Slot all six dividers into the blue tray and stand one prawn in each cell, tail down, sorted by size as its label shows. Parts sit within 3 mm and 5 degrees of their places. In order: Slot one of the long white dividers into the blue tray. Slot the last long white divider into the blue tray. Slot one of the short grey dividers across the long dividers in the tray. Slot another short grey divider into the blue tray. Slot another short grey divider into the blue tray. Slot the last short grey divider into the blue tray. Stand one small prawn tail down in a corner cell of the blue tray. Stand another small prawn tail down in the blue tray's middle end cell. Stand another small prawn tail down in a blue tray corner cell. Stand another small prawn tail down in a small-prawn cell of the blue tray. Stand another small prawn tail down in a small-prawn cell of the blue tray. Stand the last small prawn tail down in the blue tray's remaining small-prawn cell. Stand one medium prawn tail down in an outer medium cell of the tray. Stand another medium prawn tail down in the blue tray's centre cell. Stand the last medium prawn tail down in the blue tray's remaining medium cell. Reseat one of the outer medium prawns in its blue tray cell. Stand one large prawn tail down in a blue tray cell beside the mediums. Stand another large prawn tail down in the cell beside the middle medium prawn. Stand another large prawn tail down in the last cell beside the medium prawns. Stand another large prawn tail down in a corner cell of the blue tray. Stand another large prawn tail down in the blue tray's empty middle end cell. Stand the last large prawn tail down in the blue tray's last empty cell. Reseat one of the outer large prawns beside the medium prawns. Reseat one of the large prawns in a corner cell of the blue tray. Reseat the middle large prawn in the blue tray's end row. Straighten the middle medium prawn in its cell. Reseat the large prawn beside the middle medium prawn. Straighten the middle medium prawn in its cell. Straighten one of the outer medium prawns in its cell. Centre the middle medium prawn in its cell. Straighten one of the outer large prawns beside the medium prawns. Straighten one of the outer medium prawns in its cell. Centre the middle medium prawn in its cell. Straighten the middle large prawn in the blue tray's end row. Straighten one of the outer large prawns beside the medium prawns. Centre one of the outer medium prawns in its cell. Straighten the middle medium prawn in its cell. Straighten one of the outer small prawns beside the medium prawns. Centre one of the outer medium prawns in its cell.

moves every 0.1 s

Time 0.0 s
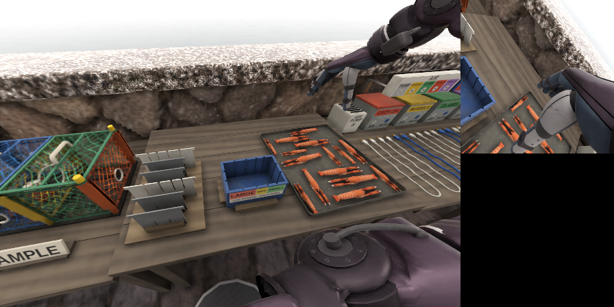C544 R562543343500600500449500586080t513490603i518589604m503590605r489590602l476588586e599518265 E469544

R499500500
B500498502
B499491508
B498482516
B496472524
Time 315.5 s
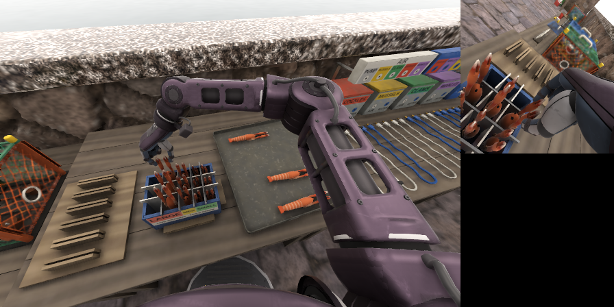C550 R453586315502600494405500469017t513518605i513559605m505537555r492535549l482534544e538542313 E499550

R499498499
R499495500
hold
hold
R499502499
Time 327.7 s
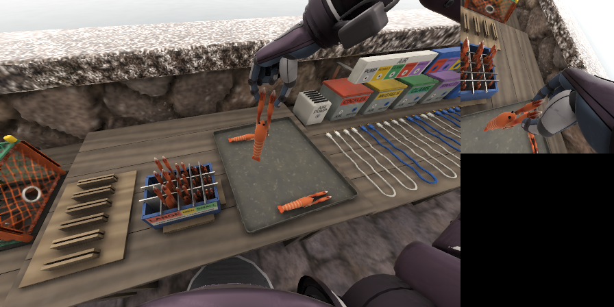C550 R516537315503600506413500550017t513519604i513560605m505538554r491536548l482535543e593516279 E499550

R441474479501464500500
R440486478501463500500
R440494479502463501500e453495531
R441500479502463501500e451499529
R441500478502463501500e444502528
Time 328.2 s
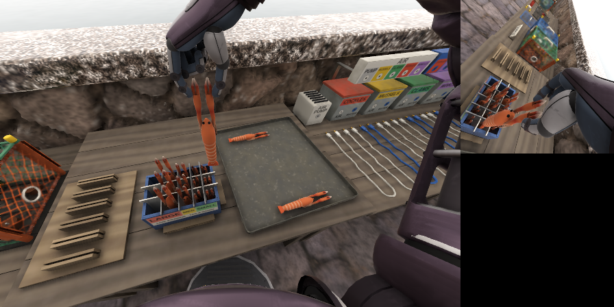C550 R487530305498600509401499489017t513519604i513560605m505538554r491536548l482535543e571510294 E499550

R440500478502462501500e437505526
R440500479502463501500e434502518
R441501479502464501500e432498509
R444501479502466501500e433495499
R453500482501470501500e441495493
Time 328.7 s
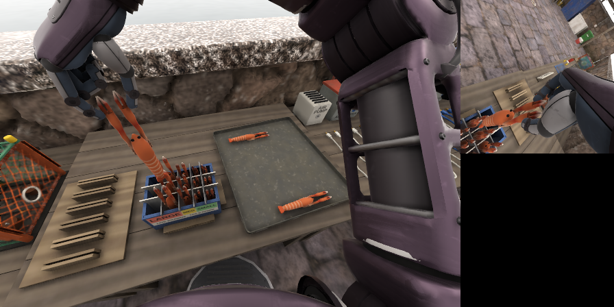C550 R458530295491599509426500433017t513519604i513560605m505538554r491536548l482535543e538510301 E499550

R464500486501477501500e453492488
R474499490501483501500e467486483
R482499493501488501500e478482481
R490499496501494501500e489487486
hold
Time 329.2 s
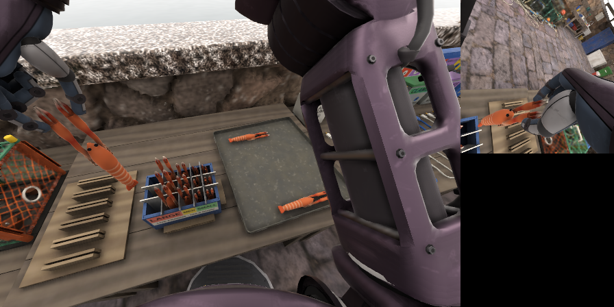C550 R445530290488599507448500415017t513519604i513560605m505538554r491536548l482535543e522504294 E499550

hold
hold
hold
hold
hold
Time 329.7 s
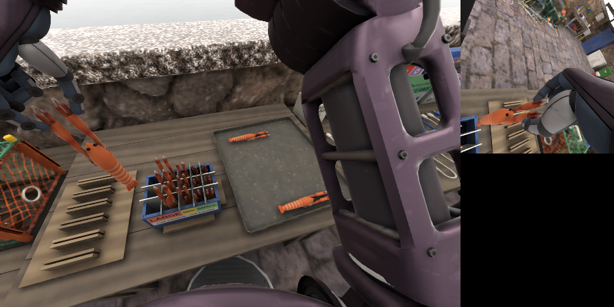C550 R445530290488599507448500415017t513519604i513560605m505538554r491536548l482535543e522504294 E499550

R500500498
hold
R500500498
hold
hold
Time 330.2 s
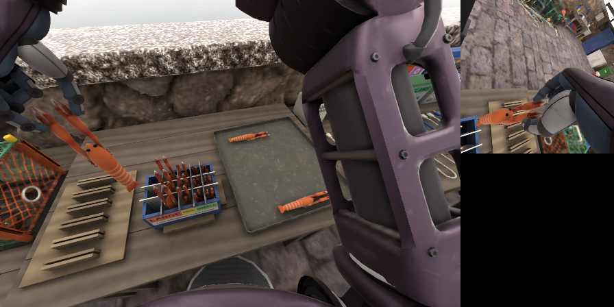C550 R445530290488599507447500415017t513519604i513560605m505538554r491536548l482535543e522504294 E499550

hold
R500508499
R501518500
R501532501500500501500
R501543502
